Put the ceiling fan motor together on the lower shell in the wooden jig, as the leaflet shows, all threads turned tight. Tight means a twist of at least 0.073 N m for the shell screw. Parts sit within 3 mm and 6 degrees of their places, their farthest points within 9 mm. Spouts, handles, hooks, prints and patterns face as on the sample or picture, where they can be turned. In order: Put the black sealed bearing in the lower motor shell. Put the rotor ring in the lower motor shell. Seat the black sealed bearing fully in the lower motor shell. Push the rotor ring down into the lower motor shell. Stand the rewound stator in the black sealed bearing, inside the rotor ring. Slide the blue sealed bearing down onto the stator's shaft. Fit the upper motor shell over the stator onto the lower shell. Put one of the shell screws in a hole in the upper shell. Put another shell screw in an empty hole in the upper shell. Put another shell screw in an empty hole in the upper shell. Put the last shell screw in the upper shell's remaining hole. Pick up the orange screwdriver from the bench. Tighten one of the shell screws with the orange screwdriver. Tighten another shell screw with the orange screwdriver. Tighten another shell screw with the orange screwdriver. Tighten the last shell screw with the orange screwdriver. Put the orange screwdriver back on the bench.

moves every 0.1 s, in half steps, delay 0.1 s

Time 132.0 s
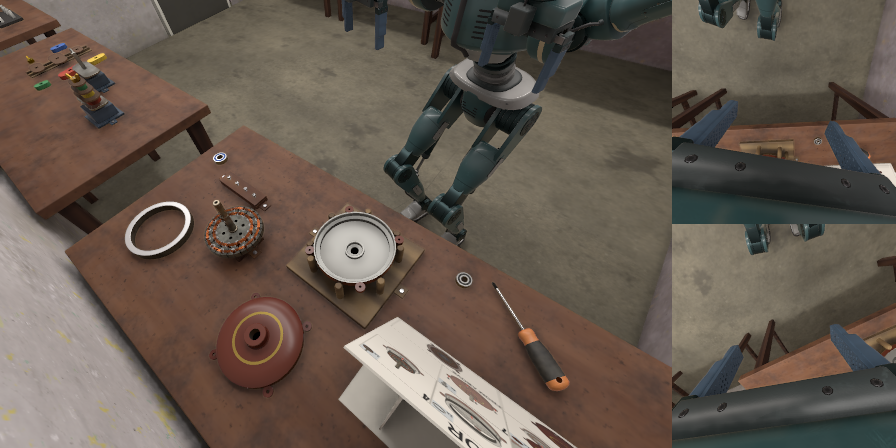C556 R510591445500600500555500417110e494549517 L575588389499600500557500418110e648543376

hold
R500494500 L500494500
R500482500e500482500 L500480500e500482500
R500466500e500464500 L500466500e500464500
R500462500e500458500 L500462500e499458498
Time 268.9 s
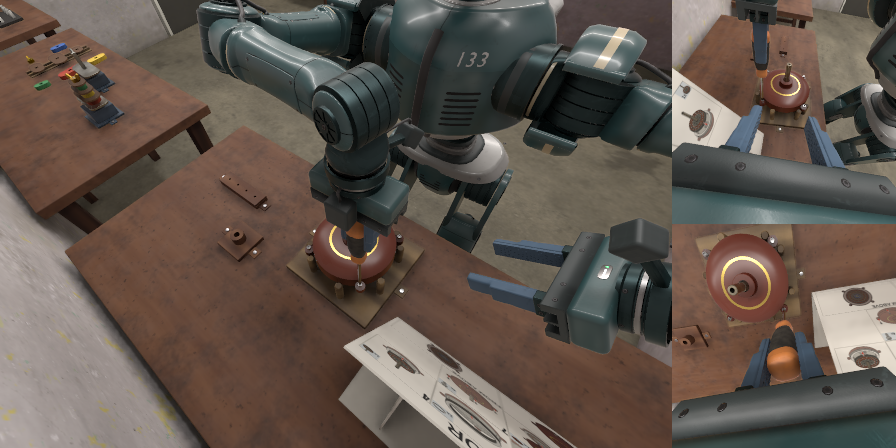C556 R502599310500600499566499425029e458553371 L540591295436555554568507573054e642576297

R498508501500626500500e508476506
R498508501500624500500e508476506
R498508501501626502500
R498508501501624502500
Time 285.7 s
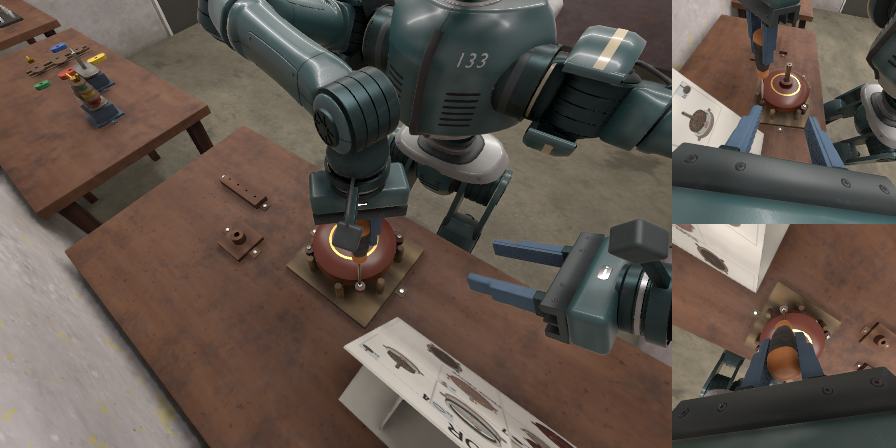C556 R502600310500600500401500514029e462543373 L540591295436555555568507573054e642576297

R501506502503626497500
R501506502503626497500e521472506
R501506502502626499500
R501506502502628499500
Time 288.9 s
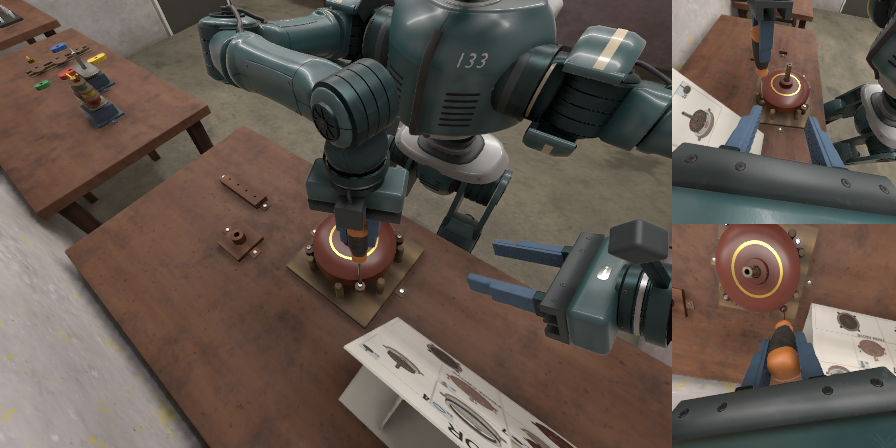C556 R502599310500600498597499475029e457557369 L540591295436555555568507573054e642576297

R498508501501480502500
R498518501501472502500
R498516501500520500500
R498508501500584500500
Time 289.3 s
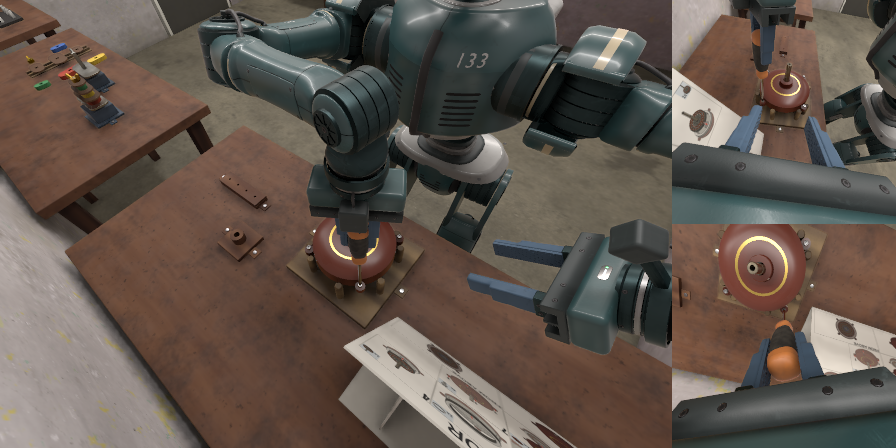C556 R502600310500600498598500479029e457558369 L540591295436555554568507573054e642576297

R497508500500618500500
R497508500500626500500
R497508500500628500500
R497508503501626502500
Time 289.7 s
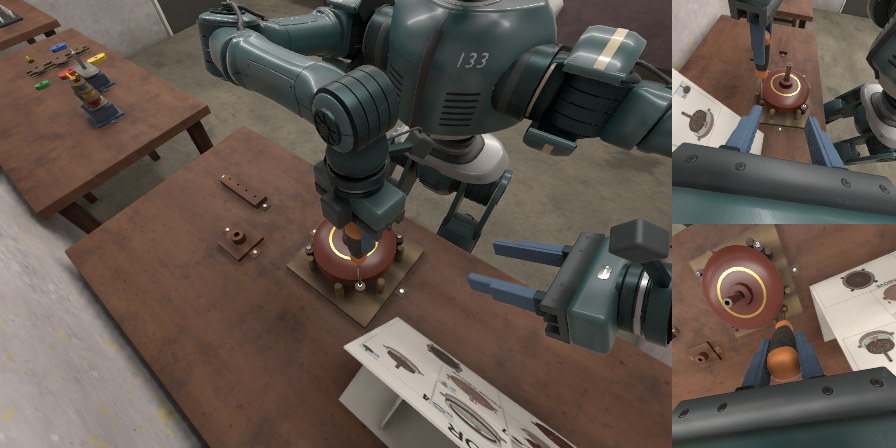C556 R502600310500600498548499412029e457556370 L540591295436555554568507573054e642576297

R497506503501626502500e507478505
R497506503503626500500
R497506503503628500500
R497506503503626500500
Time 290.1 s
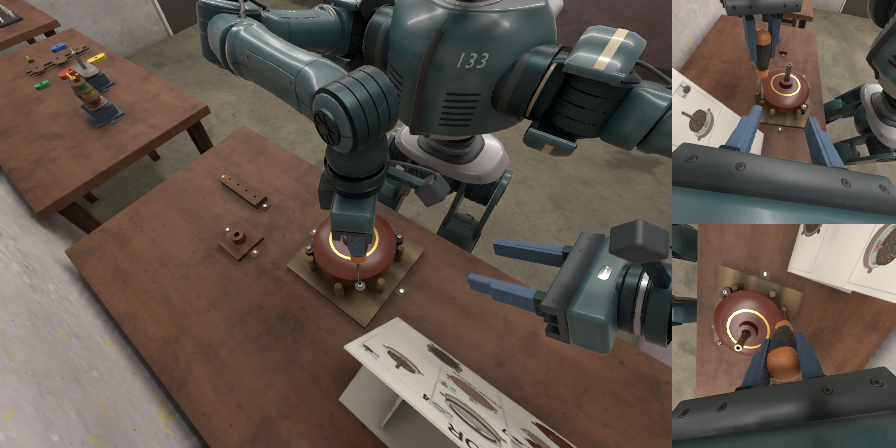C556 R502600310500600499463499407029e458551371 L540591295436555555568507573054e642576297

R498506504503626500500e511474504
R500506503503626500500
R500506503504626502500
R500506503506626501500
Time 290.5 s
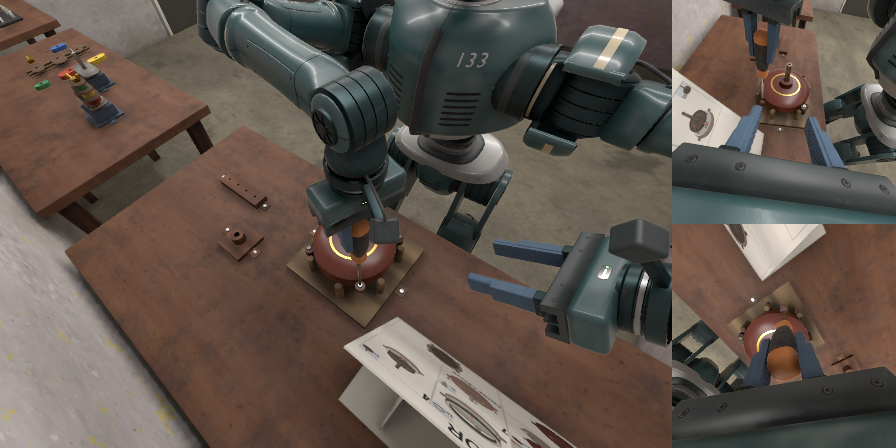C556 R502600310500600499405500470029e460546373 L540591295436555555568507573054e642576297

R500506503504626499500
R500506503503628500500
R500506503503624500500e518472506
R501506502504626499500
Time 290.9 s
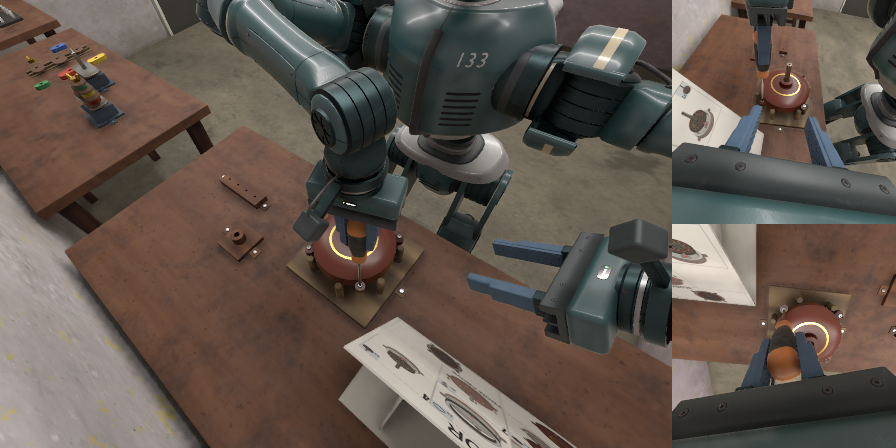C556 R502600310501600499416501555029e462541374 L540591295436555555568507573054e642576297

R501506502503626497500
R501506502502626499500
R501504502502624499500
R500502500502616499500
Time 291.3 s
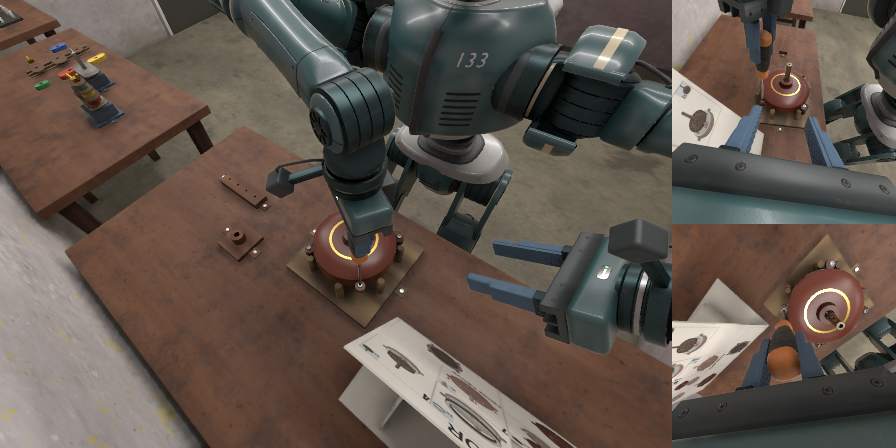C556 R502600310501600499490501599029e466536376 L540591295436555555568507573054e642576297

R500494500502554499500
R500486500502484499500
R501486502502424499500e492510496
R501492502500392500500
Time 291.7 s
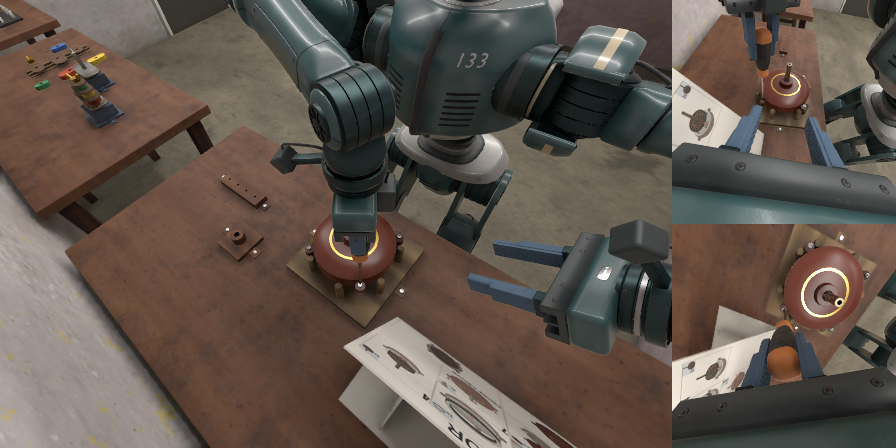C556 R502599311502600501490500599029e467535376 L540591295436555555568507573054e642576297

R501498502501378502500
R498500501501376502500
R498502501500374500500
R498500501500374500500
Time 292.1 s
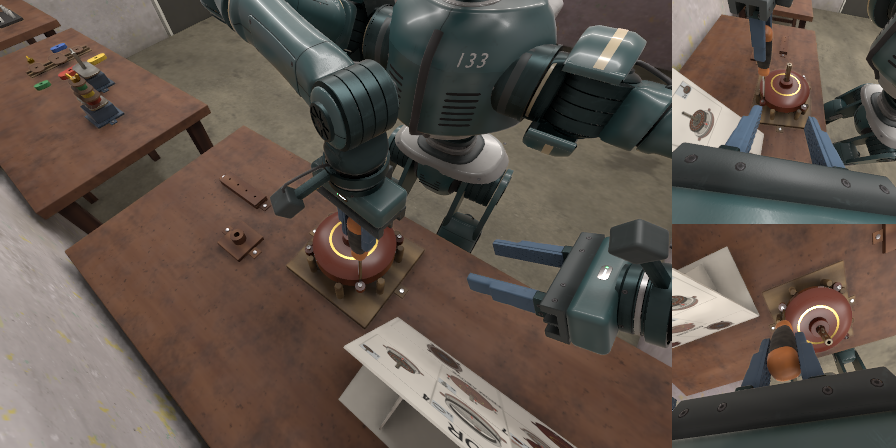C556 R502598311500600501417500556029e463541374 L540591295436555555568507573054e642576297

R498500501500374500500
R500500500500374500500
R500502500500376500500
R500500500501376502500e495518494
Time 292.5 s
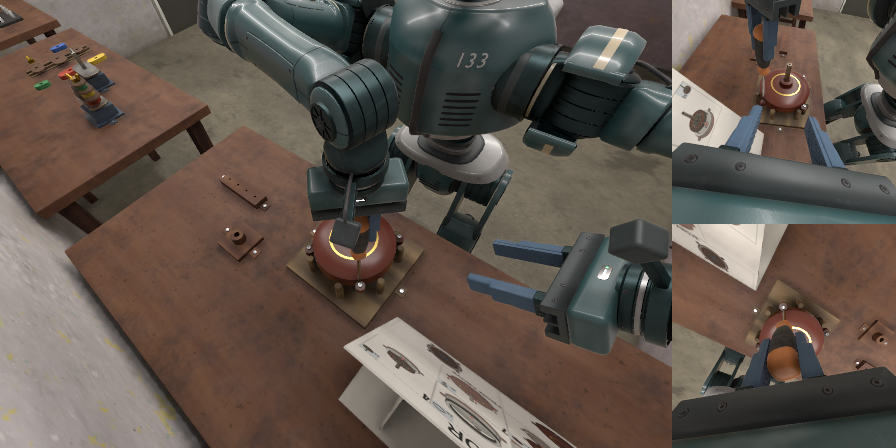C556 R502598311500600501404500470029e460547372 L540591295436555555568507573054e642576297

R500500500501374502500
R500500500501374502500
R500500500502374499500
R500500500502374499500
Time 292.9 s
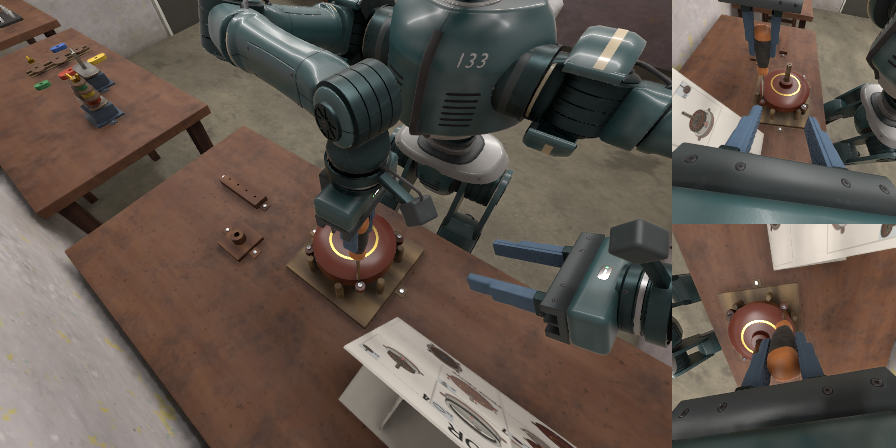C556 R502598311499600500463500407029e459551371 L540591295436555555568507573054e642576297

R499500498500374500500
R500500500500376500500
R500500500501376502500
R502500499501374502500e499512496
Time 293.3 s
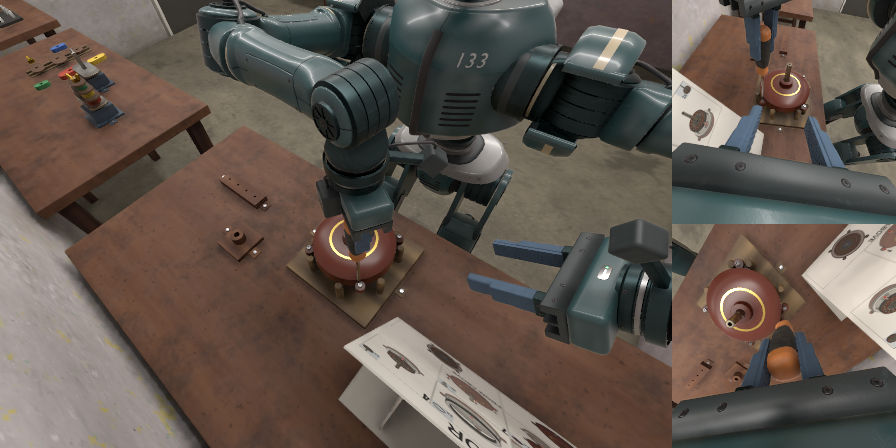C556 R501598311499600499550500414029e458556370 L540591295436555555568507573054e642576297

R502500499500374500500
R502500499500384500500
R500500500500426500500
hold
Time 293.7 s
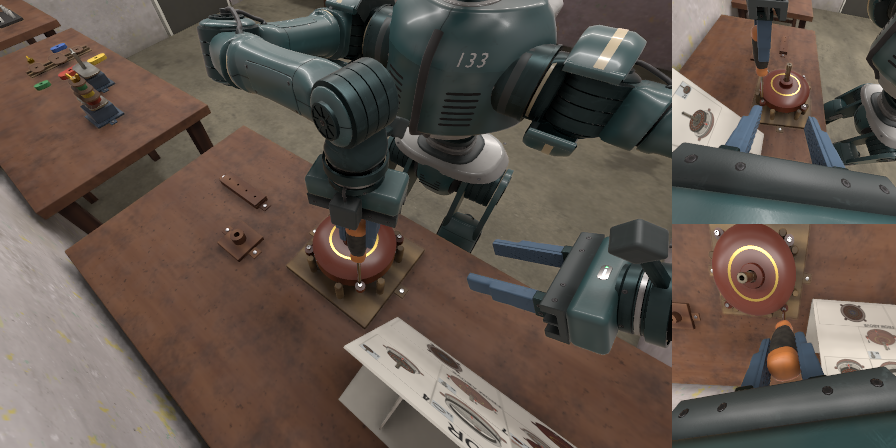C556 R502599310500600499596500472029e457558369 L540591295436555555568507573054e642576297

R500500500500494500500
hold
hold
R502508499500482500500
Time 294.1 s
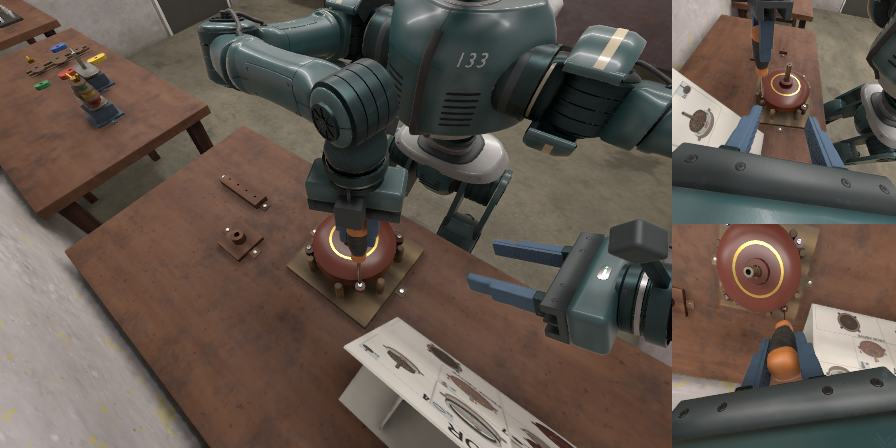C556 R502599310500600499597500475029e457558369 L540591295436555555568507573054e642576297

R502518499500474500500
R500516500500520500500
R498508501500582500500
R497508500500618500500
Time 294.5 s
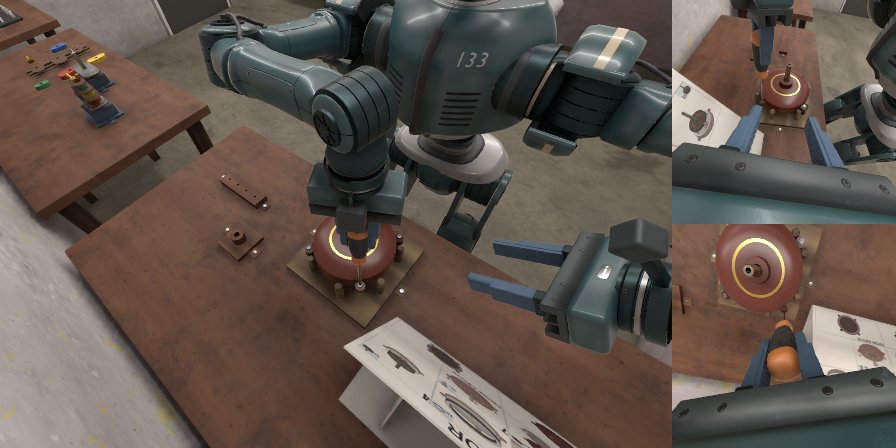C556 R502600310500600498587499451029e457559369 L540591295436555554568507573054e642576297

R497506500500626500500e504482505
R497506500500626500500
R498506501500626500500
R497506503501626502500
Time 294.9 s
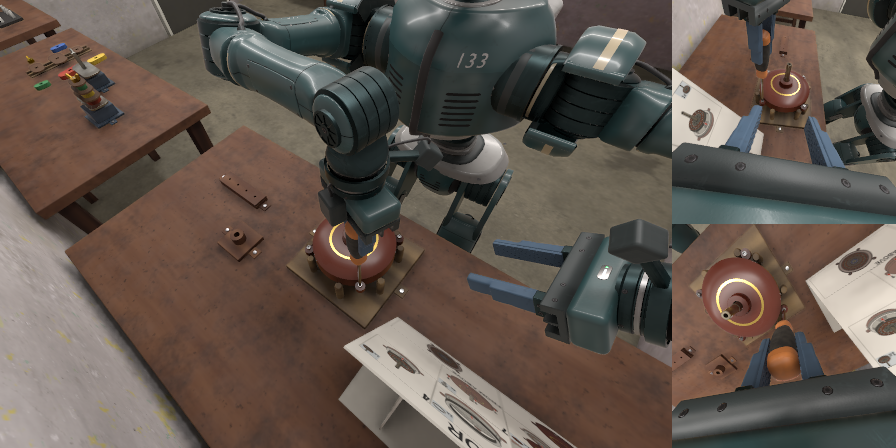C556 R502600310500600499529499404029e458555370 L540591295436555554568507573054e642576297

R497506503501628502500
R497506503503626500500e508478504
R498506504503626500500
R500506503503626500500
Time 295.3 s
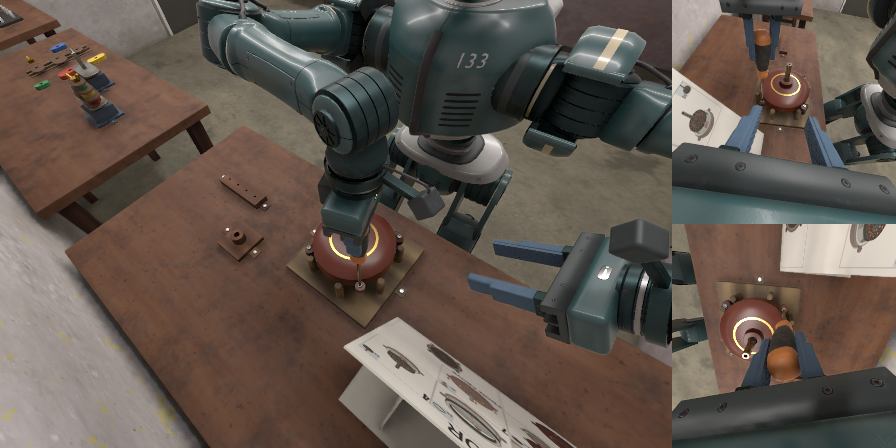C556 R502600310500600499444499417029e459551371 L540591295436555554568507573054e642576297

R500506503503628500500
R500506503503628500500
R500506503503624500500
R500506503503626500500e514474504
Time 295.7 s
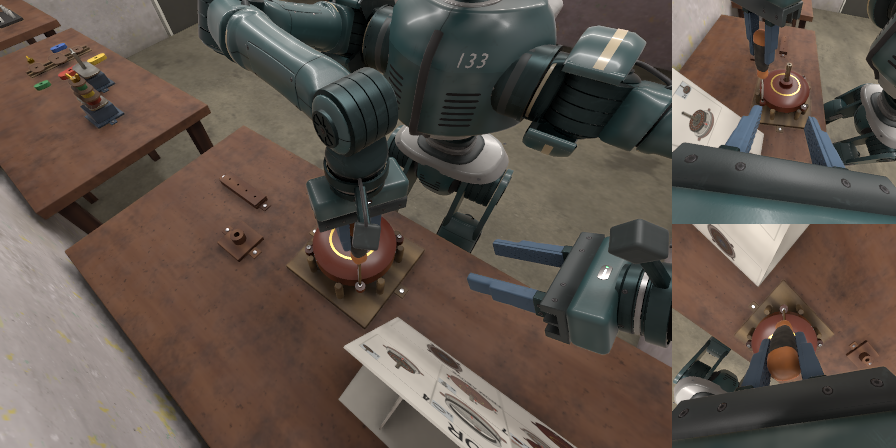C556 R502600310500600499400500492029e460547372 L540591295436555555568507573054e642576297

R500506503504626499500
R501506502504626499500
R501506502502626499500
R501506502502628499500
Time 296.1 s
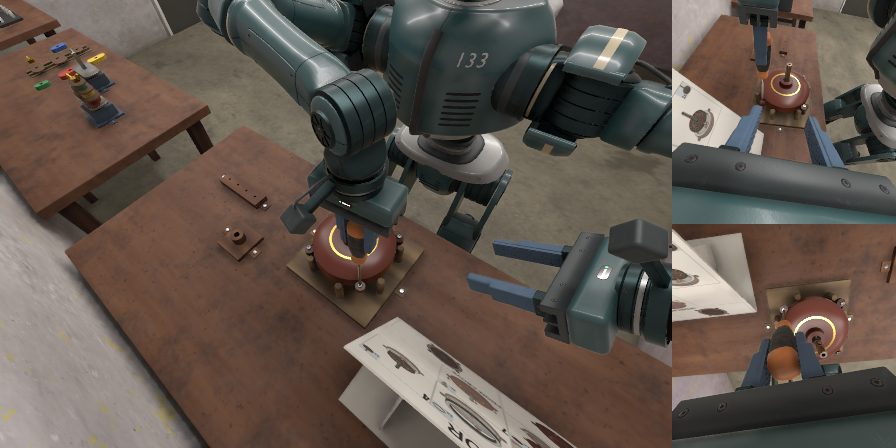C556 R502601310500600500439501579029e463541374 L540591295436555555568507573054e642576297

R501506502502624499500e519470508
R500504500502624499500
R500502500502614499500
R500494500502554499500
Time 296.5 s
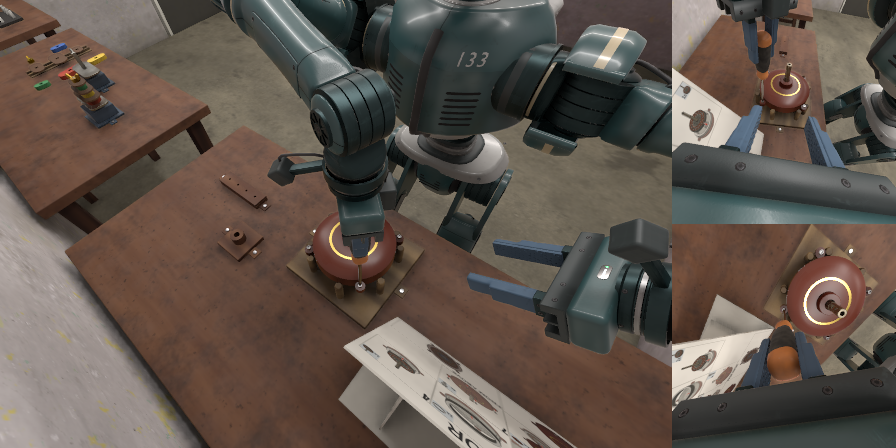C556 R502601310501600500515500599029e467536376 L540591295436555555568507573054e642576297

R501486502500484500500
R501486502500424500500
R501494502500392500500
R500500500503378500500
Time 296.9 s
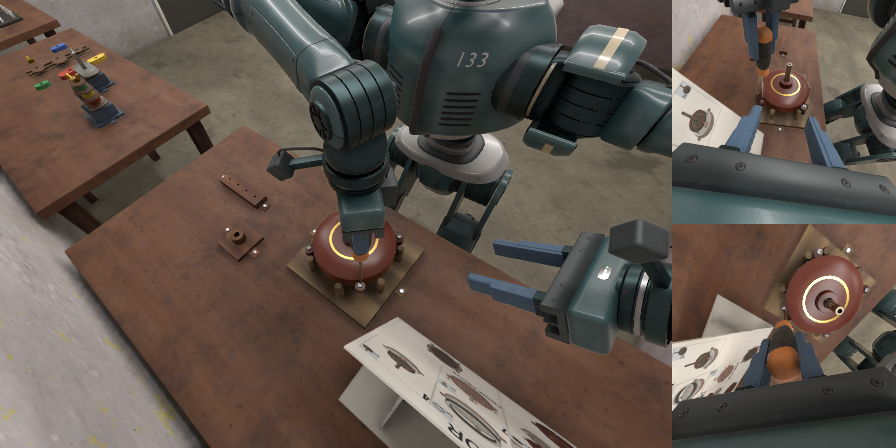C556 R502599311501600500470500595029e465538375 L540591295436555555568507573054e642576297

R498500501501374502500
R498500501500374500500
R500500503500376500500
R501500502500374500500e492520494
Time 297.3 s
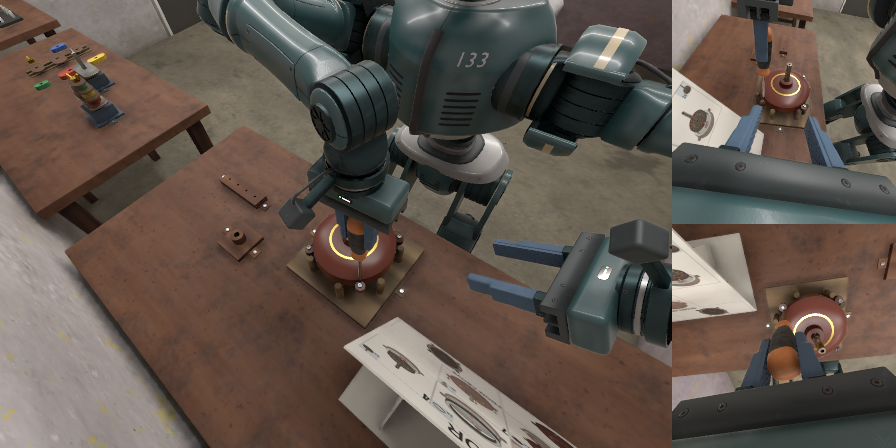C556 R502599311500600501407500536029e461544373 L540591295436555554568507573054e642576297

R500500500501376502500
R498500501501374502500
R500500500502374499500
R498500501502374499500
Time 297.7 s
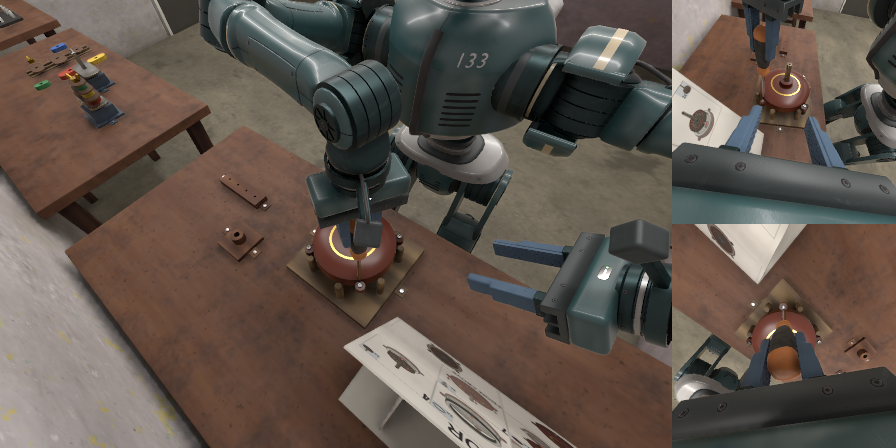C556 R502599311499600501414500450029e460549372 L540591295436555554568507573054e642576297

R499500498500374500500
R500500500500376500500
R500500500500374500500
R500500500501374502500
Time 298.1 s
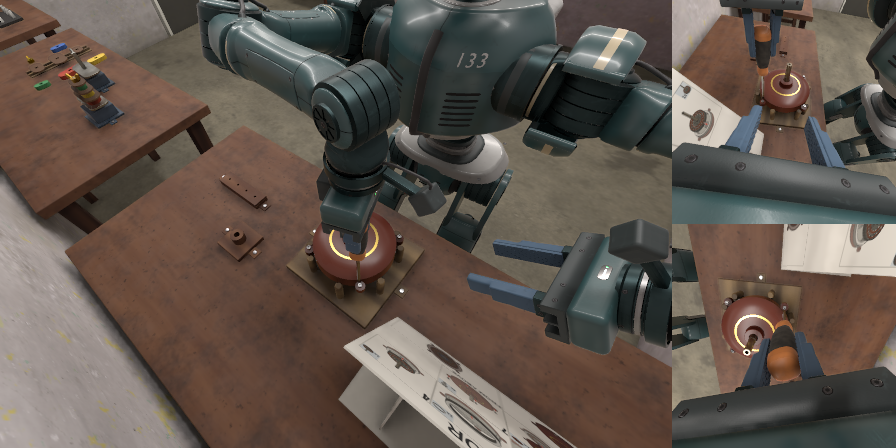C556 R502599311499600500485500401029e458553370 L540591295436555555568507573054e642576297

R500500497501374502500e499512496
R502500499500374500500
R502500499502374499500
R500500500500376500500
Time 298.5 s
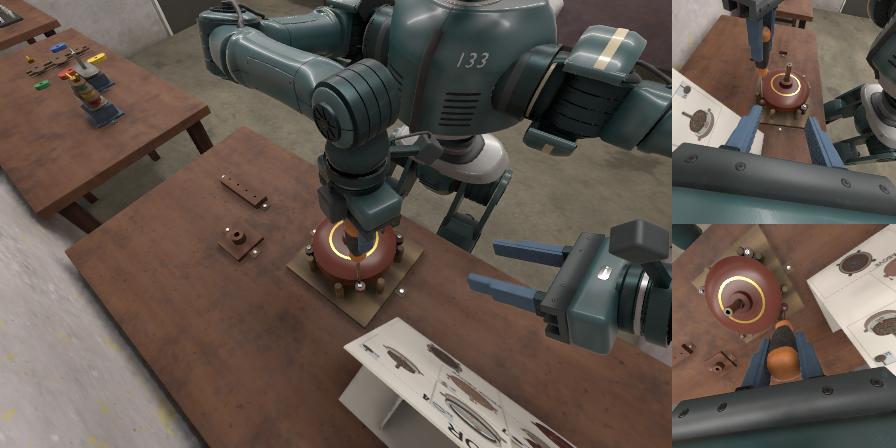C556 R502599310500600499569500427029e458557369 L540591295436555555568507573054e642576297

R502500499500384500500
R500500500500422500500
hold
hold
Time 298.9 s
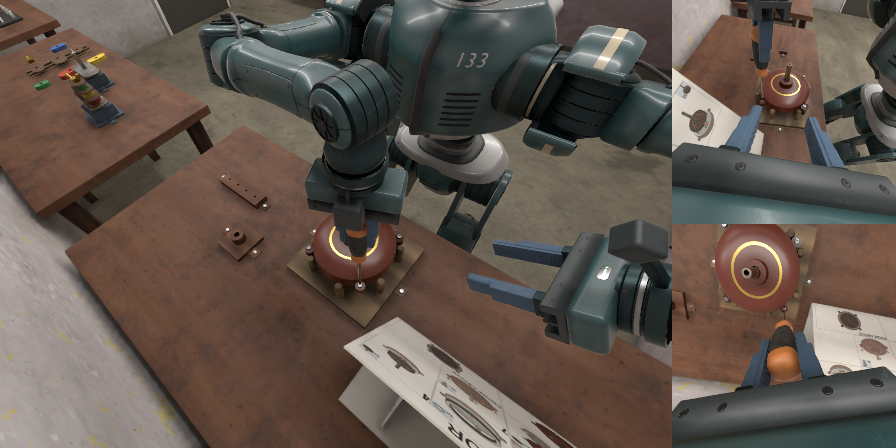C556 R502599310500600499597499475029e457559369 L540591295436555555568507573054e642576297

R500500500500500500500
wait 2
R503510500500480500500
R503518500500472500500
R500516500500520500500
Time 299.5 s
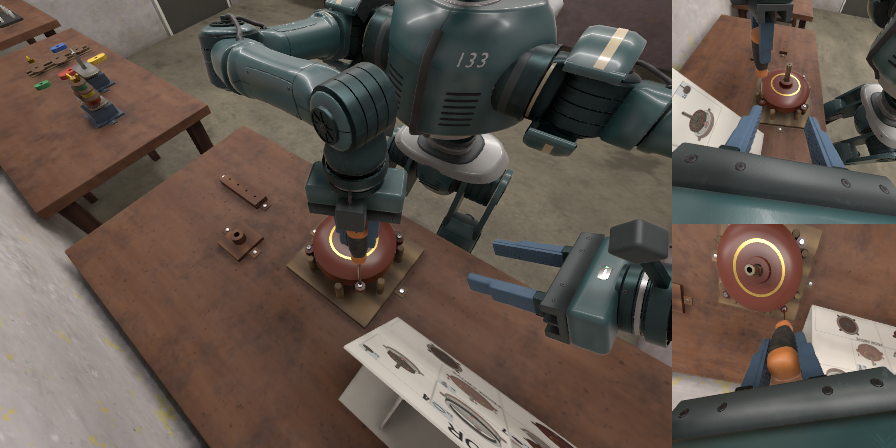C556 R502600310500600499599500485029e457560369 L540591295436555554568507573054e642576297

R500508500500584500500
R500508500500616500500
R498508501500624500500
R497508500500624500500e502482506
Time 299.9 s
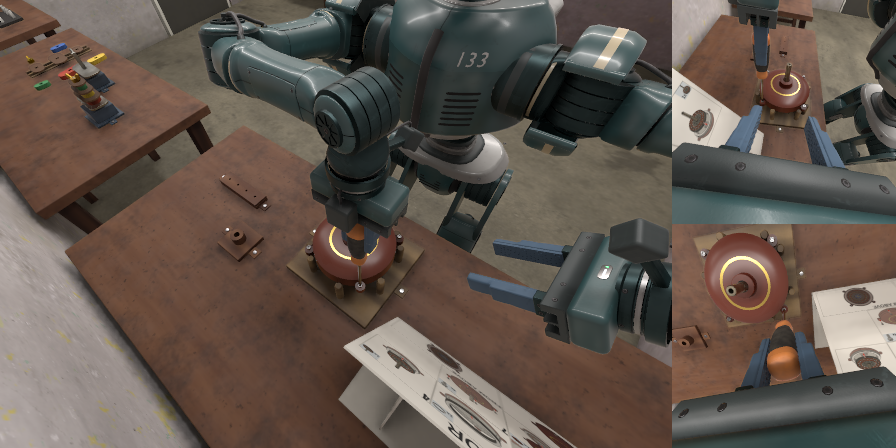C556 R502600310499600498567499425029e457558369 L540591295436555554568507573054e642576297

R496508501500626500500e504480505
R498508501501626502500e505482503
R498508501501628502500e505482503
R497508503503626500500e507482502
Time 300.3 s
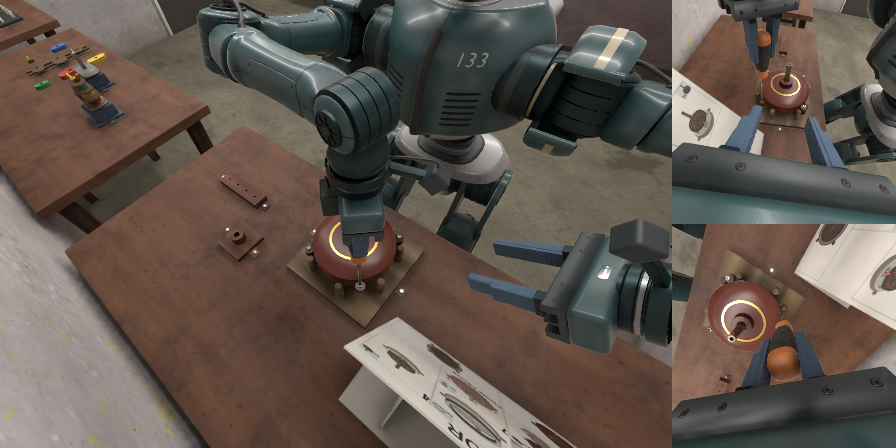C556 R502600310499600499473499404029e458554370 L540591295436555554568507573054e642576297

R497508503503626500500
R500508503503626500500
R500508503503626500500
R500508503503626500500
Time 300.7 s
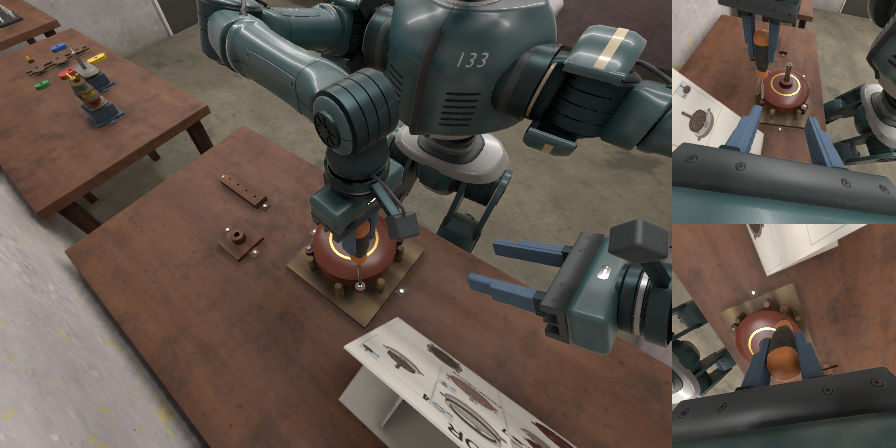C556 R502601310500600499414499449029e459550371 L540591295436555555568507573054e642576297

R500508503503628500500
R500506503504624499500e512476506
R500506503504624499500
R501506502503624497500
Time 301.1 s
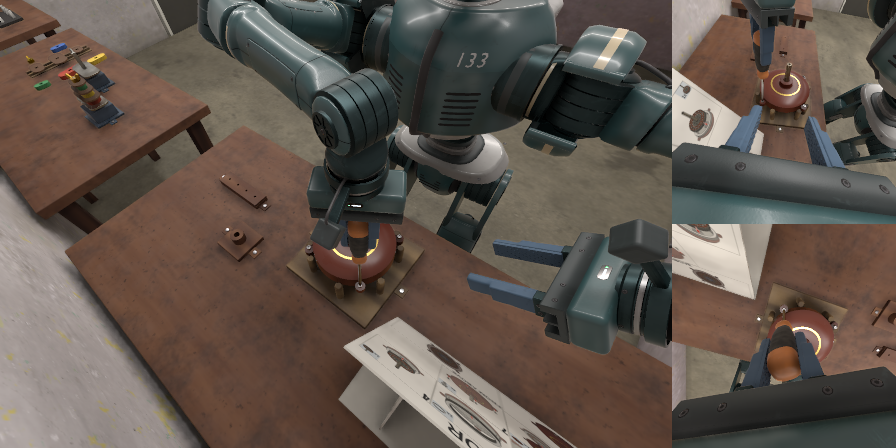C556 R502601310500600500406501535029e461545373 L540591295436555555568507573054e642576297

R501506502502626499500
R501506502502628499500
R503506500502626499500
R502506499502626499500
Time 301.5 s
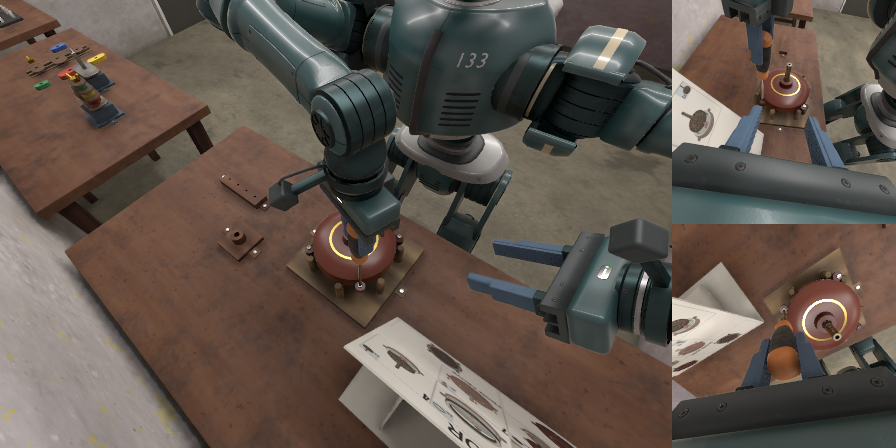C556 R502601310500600500467501595029e463540374 L540591295436555554568507573054e642576297

R500504500500616497500e519472508
R500496500500554497500
R503486500502484499500
R503486500502424499500
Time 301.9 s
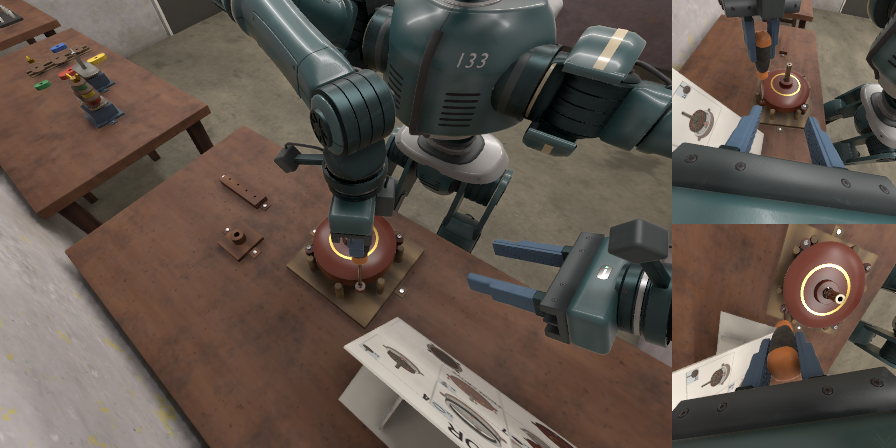C556 R502600310501600500506500600029e466537375 L540591295436555555568507573054e642576297

R501494502500392500500
R498500501500378500500
R498500501501376502500
R498500501501376502500
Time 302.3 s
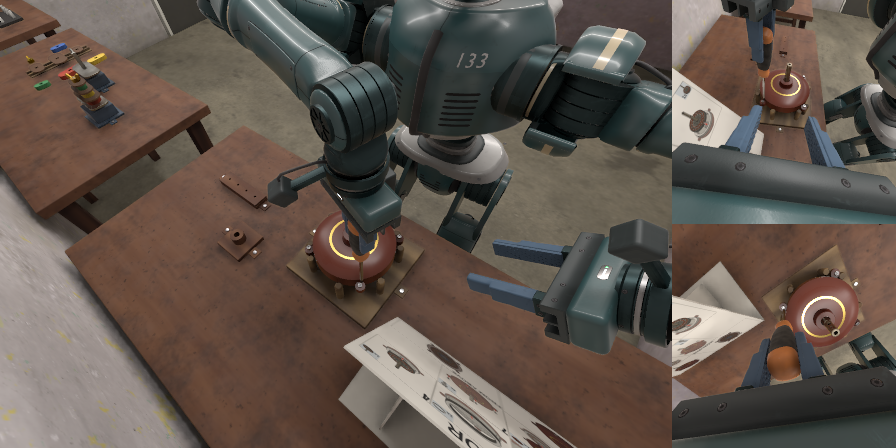C556 R502599311501600501432500573029e462543373 L540591295436555555568507573054e642576297

R498500501500374500500
R498500501500374500500
R498500501500374500500
R500500500500374500500e495516494
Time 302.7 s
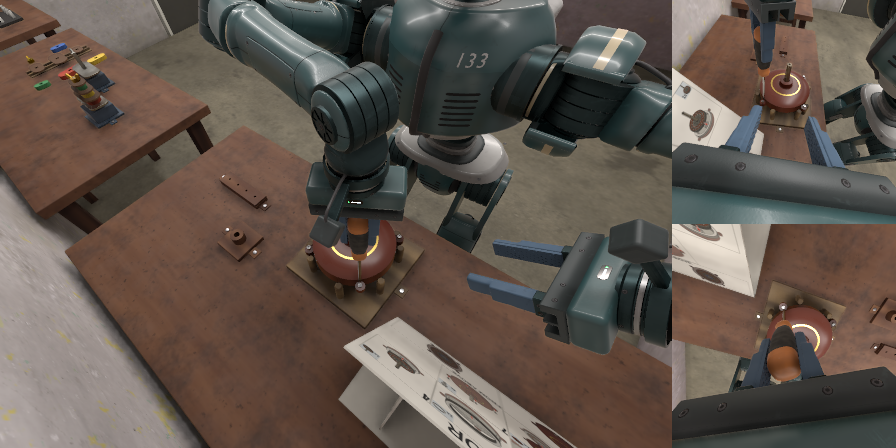C556 R502599311500600501400500492029e460548372 L540591295436555555568507573054e642576297

R500500500501376502500
R500500500501376502500
R500500500500376500500
R500500500502374499500
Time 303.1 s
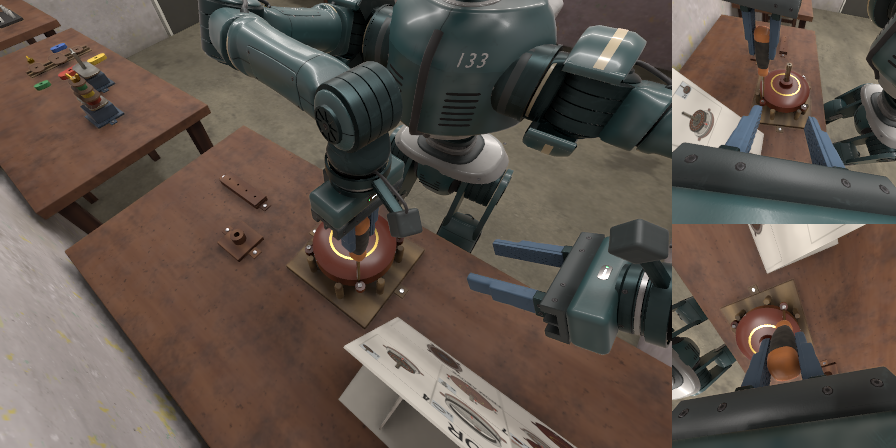C556 R502599311499600500444499417029e459552371 L540591295436555555568507573054e642576297

R500500500503374500500
R500500497500376500500
R500500497500376500500
R500500500500374500500
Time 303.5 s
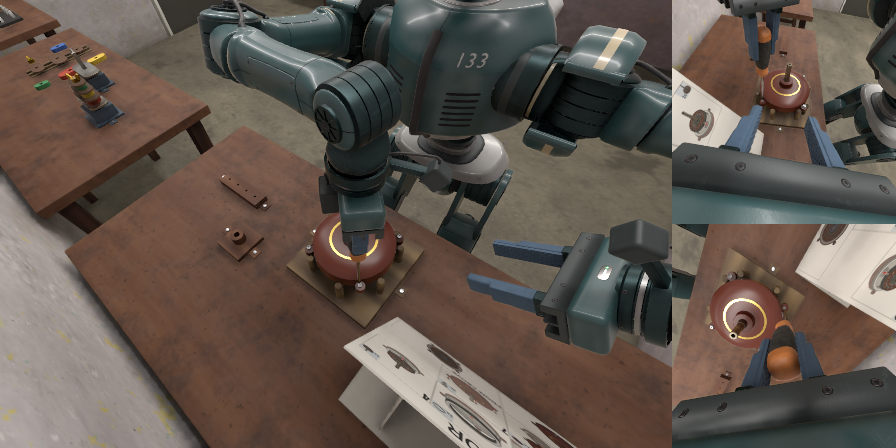C556 R502599310499600499530500405029e458556369 L540591295436555555568507573054e642576297

R500500500501374502500
R500500500501372502500
R502500499500382500500
R502500499502424499500
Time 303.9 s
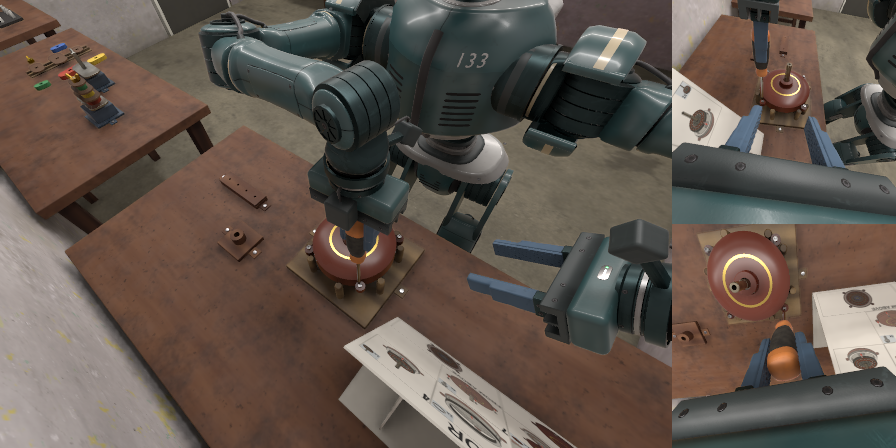C556 R502599310500600498593500462029e457560369 L540591295436555555568507573054e642576297

R500500500
hold
R500498500498500501500
hold
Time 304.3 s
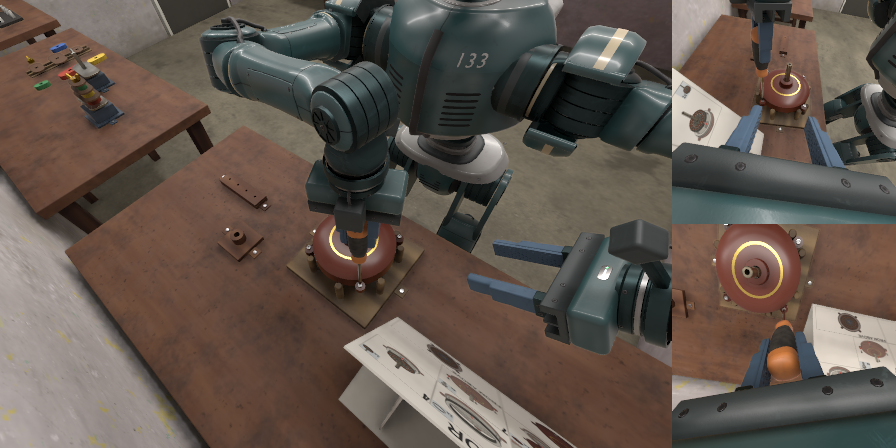C556 R502599310500600499597500475029e457560368 L540591295436555555568507573054e642576297

R500500500500500500500
R500502500500498500500
R500510500500480500500
R499518498500474500500
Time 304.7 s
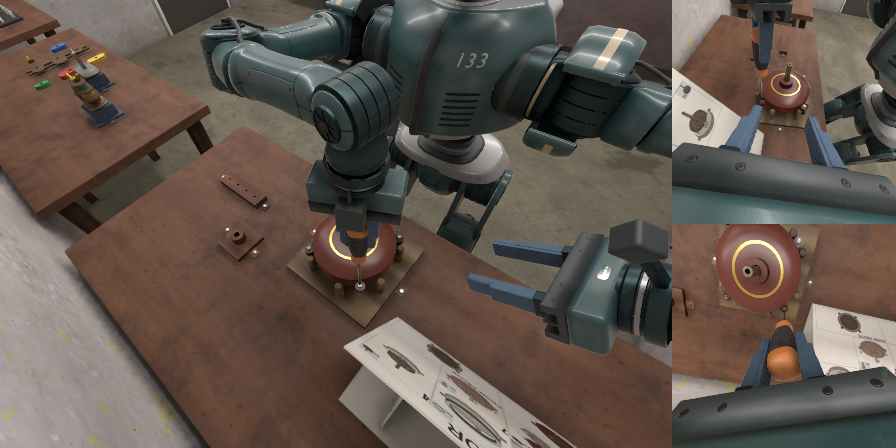C556 R502600310500600499598500480029e457561368 L540591295436555555568507573054e642576297

R499516498500522500500
R499510498500582500500e501490502
R499510498500614500500e499484506
R497508500500624500500
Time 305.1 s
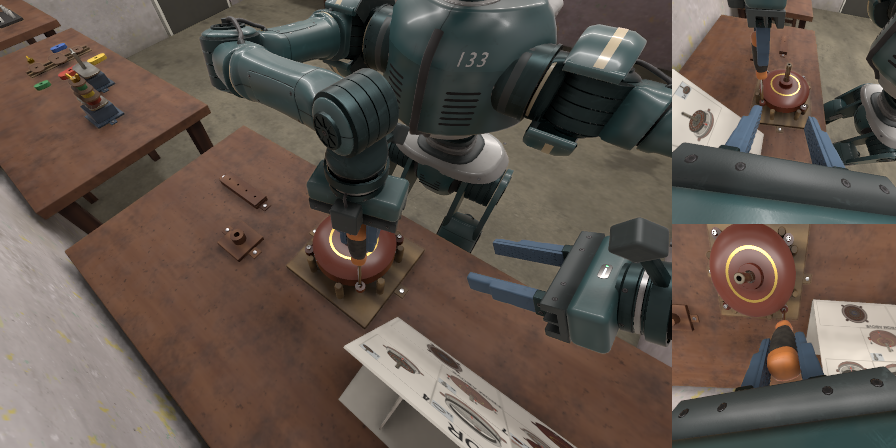C556 R502600310500600499575500434029e457559369 L540591295436555554568507573054e642576297

R498510501498626501500
R498510501498626501500
R498510501501628502500
R496510501501628502500
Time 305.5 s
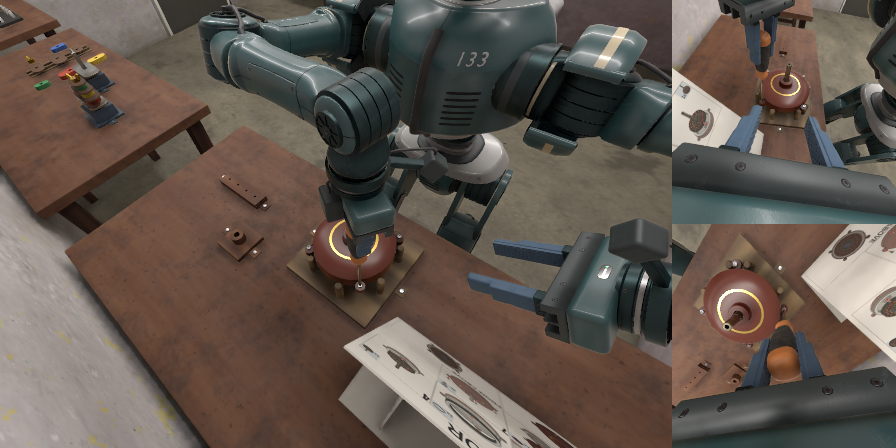C556 R502601310499600499509499400029e458556369 L540591295436555554568507573054e642576297

R497510503501628502500
R497508503502632499500
R498508501503630500500e509476505
R498508501503630500500e511476504
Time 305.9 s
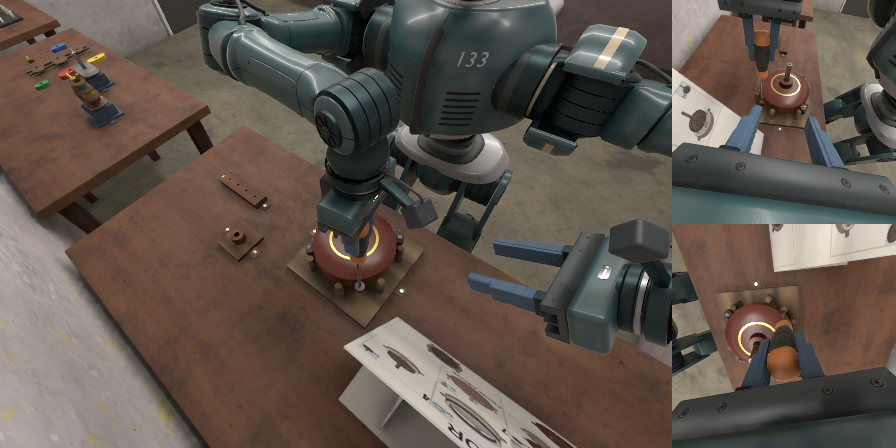C556 R502601310499600499431499428029e458553371 L540591295436555554568507573054e642576297

R500508503503632500500
R500508503502634499500
R500508503503636497500
R500508500503626497500
